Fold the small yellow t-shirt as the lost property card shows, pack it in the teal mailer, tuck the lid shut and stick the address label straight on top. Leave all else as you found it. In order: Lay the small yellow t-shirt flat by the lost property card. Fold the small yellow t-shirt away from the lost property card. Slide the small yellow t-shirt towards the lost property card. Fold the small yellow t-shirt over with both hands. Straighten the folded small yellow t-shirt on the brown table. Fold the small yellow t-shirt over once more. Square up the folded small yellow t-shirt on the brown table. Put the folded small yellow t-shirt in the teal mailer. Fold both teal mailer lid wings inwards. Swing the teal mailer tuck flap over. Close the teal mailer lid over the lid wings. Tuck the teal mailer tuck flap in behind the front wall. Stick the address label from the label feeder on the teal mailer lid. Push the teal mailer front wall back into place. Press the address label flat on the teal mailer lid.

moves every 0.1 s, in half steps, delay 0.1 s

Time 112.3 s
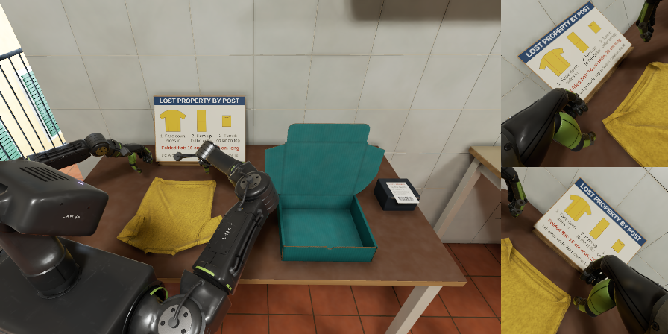C537 R457665472496597525485475595034t515522624i521571626m504571625r488572622l473574609e505613373 L389670480515598512458517411043t515482624i521424625m504424625r487423621l472422609e317626399

R472498499500494502500 L470496485500494500500 B502503483
R476498501500494502500 L472496487500496500500e482492484 B502503485
R476498501500494500500 L475496491500496500500e482494484 B501502488
R480498500500496500500 L479496490500496500500 B501502490
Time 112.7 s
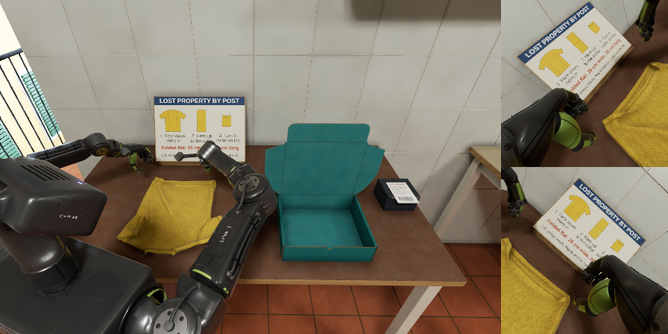C537 R458664472495597525485474595034t515522624i521571626m504571625r488572622l473574609e504614372 L390670480515598512457518411043t515482624i521424625m504424625r487423621l472422609e315625401

R486498500500498500500 L483498490500496500500 B501502492
R490496499500498500500 L489498493 B501501493
R492498499 L494498497500498500500 B500501496
hold
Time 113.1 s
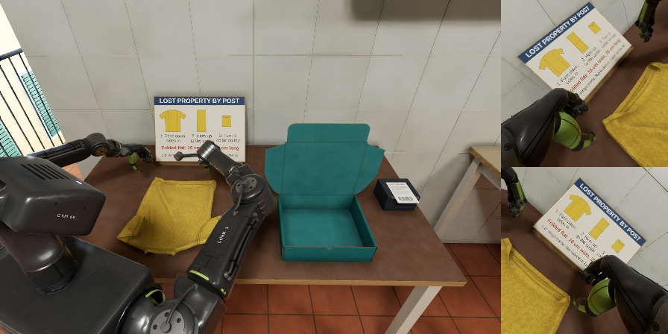C537 R457664472496597525485475596034t515522624i521571626m504571625r488572622l473574609e503614371 L390670481515598512457518411043t515482624i521424625m504424625r487423621l472422609e315626402

hold
hold
hold
R506496485498498500500 L510502497502502500500
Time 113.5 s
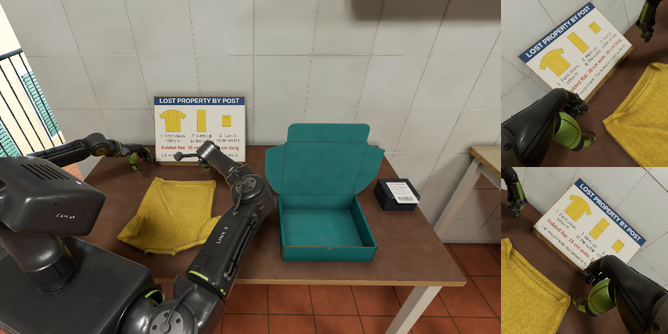C537 R457664472496597525485475595034t515522624i521571626m504571625r488572622l473574609e502614371 L389669481515598512458518411043t515482624i521424625m504424625r487423621l472422609e314626402

R513494470498496500500 L520508496504506502500
R517492456496494498500 L530514495504510502500
R522494447494492499500 L534518496504512502500
R524494441494492499500 L534520496506512503500
